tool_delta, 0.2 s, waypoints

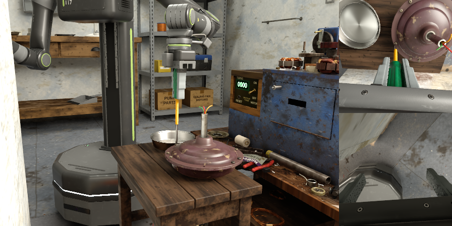R -678 154 1128, 0 100 0, -93 0 37, 110. L 25 126 849, -1 100 -3, 38 -2 -92, 20. Camera 778, 0 21 98, 100 0 0

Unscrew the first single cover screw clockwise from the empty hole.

R500500500 L505498508502503477480
